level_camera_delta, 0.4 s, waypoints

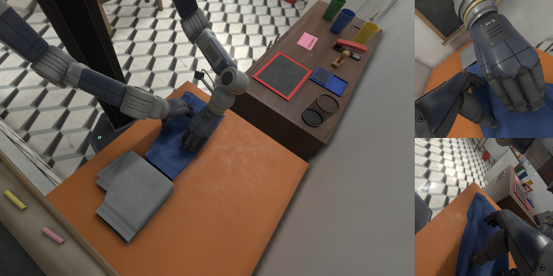R -45 595 378, 11 99 -6, 61 -2 79, 90, tips 15 -6 125, 21 99 125, 4 99 126, -12 99 122, -28 99 105. L 27 596 324, -8 100 4, 61 2 79, 90, tips 15 6 124, 21 -99 125, 4 -99 126, -13 -99 122, -27 -97 106. Camera 625, 11 88 46, 99 -12 0

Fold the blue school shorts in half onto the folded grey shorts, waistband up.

R501507500500500500499t500500500i500499500m500500500r500500500l500500500 L500507500500500500499t500500500i500501500m500500500r500500500l499497498
